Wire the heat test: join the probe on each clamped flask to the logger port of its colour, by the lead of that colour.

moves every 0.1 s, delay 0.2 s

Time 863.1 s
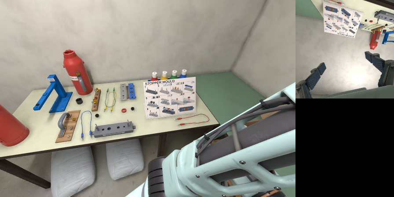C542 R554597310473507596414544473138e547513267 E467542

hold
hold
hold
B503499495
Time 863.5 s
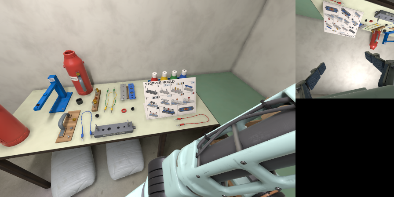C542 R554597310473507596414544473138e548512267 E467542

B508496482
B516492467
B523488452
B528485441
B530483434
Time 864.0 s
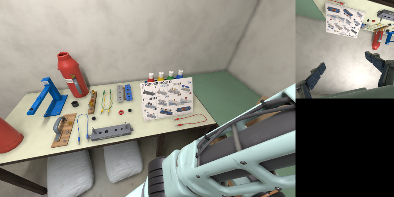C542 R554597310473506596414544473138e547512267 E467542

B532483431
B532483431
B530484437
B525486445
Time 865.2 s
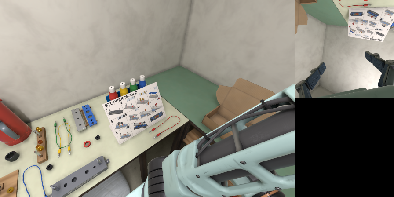C542 R554597310473506596414544473138e547512267 E467542

E514502
E542506
E575511
E599515
E603515
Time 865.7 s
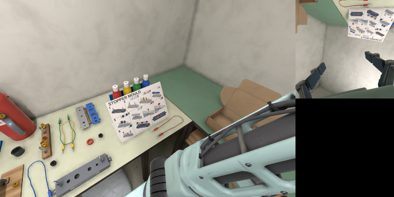C542 R557597308476506597414544476138e549512265 E469542

E587513
E556508
hold
hold
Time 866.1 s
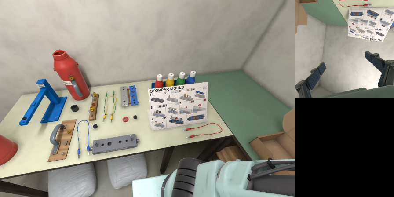C546 R585596275520506598412544515138e559511239 E494546

hold
hold
hold
hold
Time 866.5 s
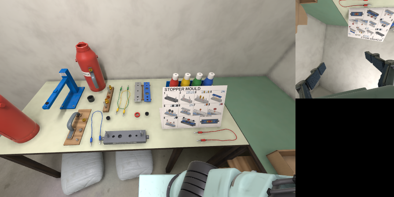C547 R589595266529506595413544524138e560510233 E500547

R499505505499498505460
R497511511498495511460
R494520519495492520460
R490528524491489527460
R486533527487488532460
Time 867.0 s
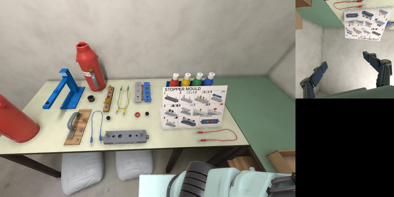C547 R588599269523512597408534518122e561510234 E500547

R484537528484488534460
R482538526480489532460
R481536522477490529460
R479535520474490526473
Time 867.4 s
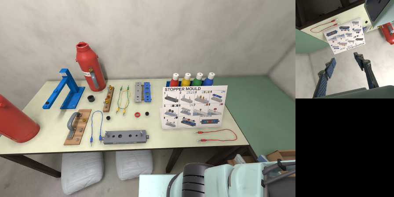C547 R582614281493536593401487498064e563509243 E500547

R479534519472490521500
R479533519471489516500
R478532520470486512500
R478531523471483505500e498501532
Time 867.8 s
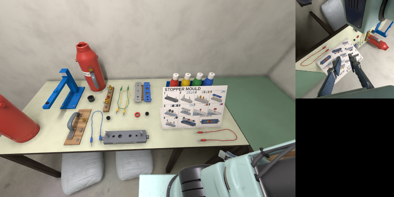C547 R573630290462561569413451495030e563508255 E500547

R477531528473480500500e497503536
R474529535478477495500e496506542
R470527542483474492500e493509547
R465524546490474491500e489509546
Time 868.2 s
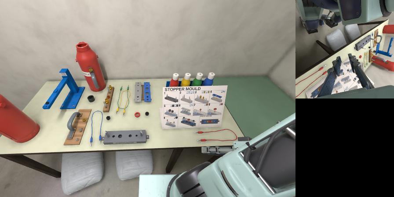C547 R563643301444579525418444494030e564509270 E500547

R459522548496475491500e487511544
R455520545500478493500e485511539
R453519542503481495500
R450518540505483497500
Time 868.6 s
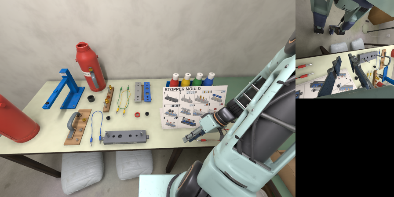C547 R547654321452587492418452468030e560514291 E500547

R448516538507486498500
R446515535508489499500
R444514534508492500500
R443514532508494500500
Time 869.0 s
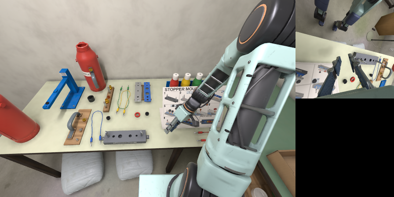C547 R524662339459590487427459445030e552520307 E500547

R443513531509496501500
R443511530509499501500
R443510529510502501500
R441510529510505501500e481514515
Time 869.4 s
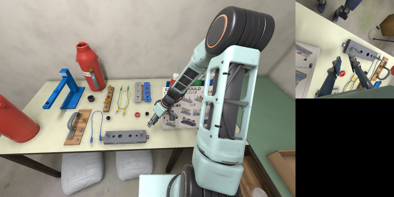C547 R499668353460592494433466434030e542526317 E500547

R441509531511508501500
R442507532512511500500
R444506533512516500500
R449504535513522499500
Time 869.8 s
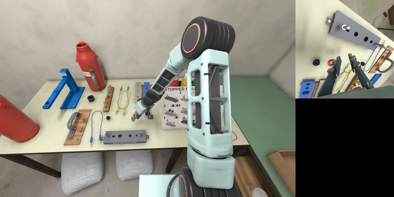C547 R472672366460591511428476435030e530532324 E500547

R457502535514528498500
R471499528514533496500
R486498520513536494500
R500499512511532493500e447509481
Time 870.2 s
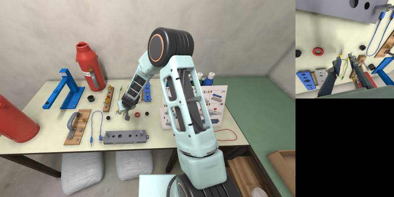C547 R452674379468588536412486455030e509537326 E500547

R508503504508525494500e463511488
R510506502505515496500
R507506502502507498500
R503504501501503499500
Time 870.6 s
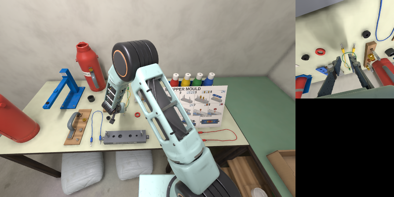C547 R449675384499582558400499500030e487542319 E500547

hold
hold
hold
R500507504
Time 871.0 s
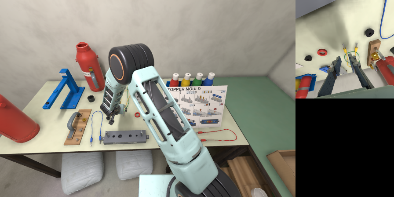C547 R450676384502581559400500504030e485544319 E500547

R499515508
R498523513499500500500
R498525515
R500523513
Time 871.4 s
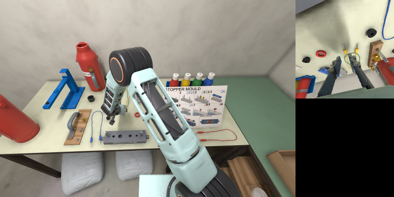C547 R449680387502581559400500504030e484547320 E500547

R500518510
R500512505
R500507502
R500503500
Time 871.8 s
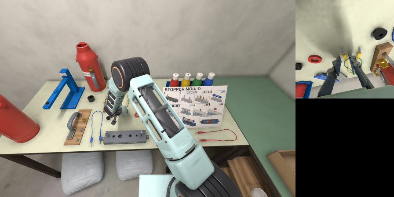C547 R449689391503581558400500504030e482556325 E500547

hold
hold
R500502500500500500490
R500502500500500500490
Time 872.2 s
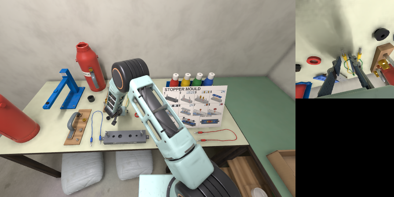C547 R449691392502581558400500504030e482558326 E500547

R501502500500501500472
hold
hold
hold
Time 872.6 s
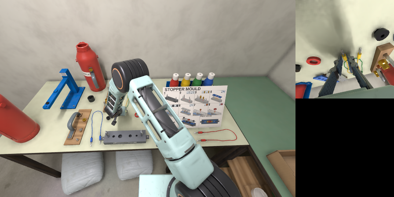C547 R449691392503581559400500505017e482558326 E500547

hold
hold
hold
hold
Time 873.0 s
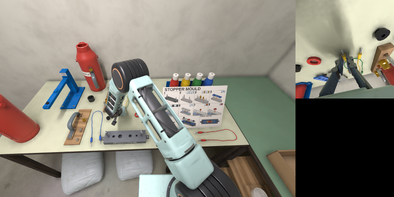C547 R449691392503581559400500505013e482558326 E500547

R500499500
R500495502
R500484506501500500500
R500471509
R500459512502500499500
R501452513503501499500
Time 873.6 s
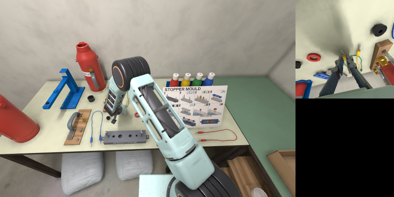C547 R449686394502581559400500504013e483556325 E500547

R501448515503501500500
R501444519503501500500
R501444522504501500500
R501444524505501500500
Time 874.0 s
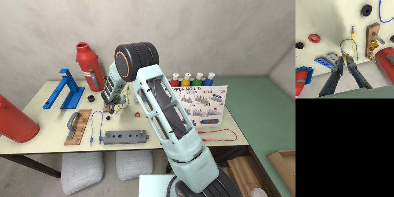C547 R449665400503578563400500505013e488544321 E500547

R501444525505502499500
R501444524505502499500
R502443524506501499500
R502443522506501500500
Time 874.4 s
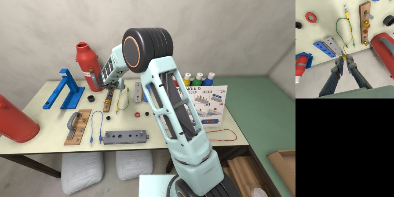C547 R450640410505574567400500508013e495534317 E500547

R502441522506501500500
R502441522505501499500
R501441521505501499500
R501441520505502500500
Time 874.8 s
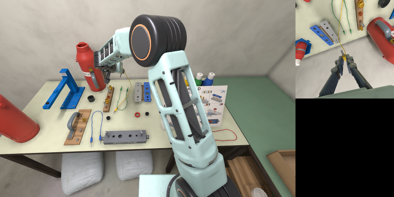C547 R451614420507568573400500509013e500528313 E500547

R501440519506502500500
R501440519506501499500
R501441518506501499500
R501441517505501500500
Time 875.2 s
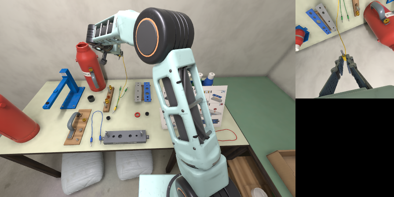C547 R451588429509562578401500511012e503525311 E500547

R501443515505501500500
R501448512504501499500
R500460510504500499500
R500476509504500500500
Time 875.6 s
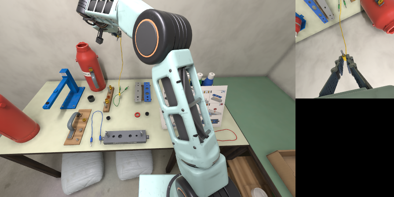C547 R452565435510558581401500513012e502526312 E500547

R500488507
R500495505502501500500
R499499503
hold
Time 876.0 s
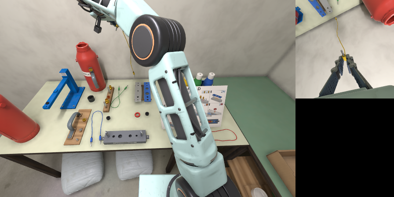C547 R452552439511554583401500513012e500529314 E500547

hold
hold
hold
hold
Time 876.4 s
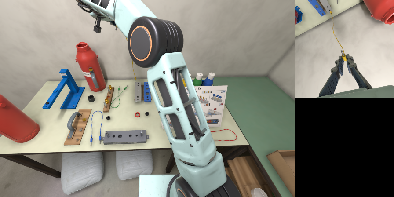C547 R452553439512553584401500514012e499529314 E500547

hold
hold
hold
hold
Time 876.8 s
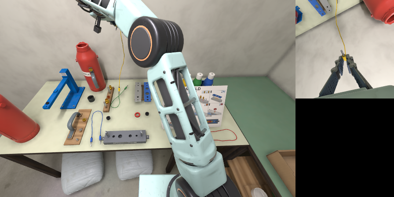C547 R452553439512553584401500514012e499529314 E500547

hold
hold
hold
hold
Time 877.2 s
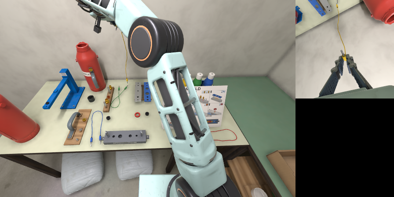C547 R452553439512553584401500514012e499529314 E500547

hold
hold
hold
hold
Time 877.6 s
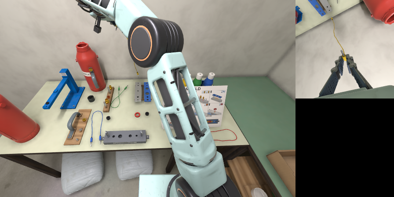C547 R452553439512553584401500514012e499529314 E500547

hold
hold
hold
hold
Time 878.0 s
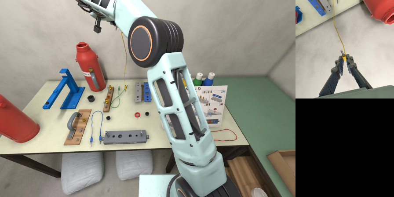C547 R452553439512553584401500514012e500529314 E500547

hold
hold
hold
hold
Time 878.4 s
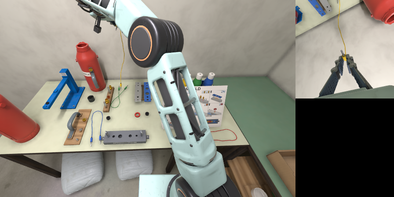C547 R452553439512553584401500514012e500529314 E500547

hold
hold
hold
hold
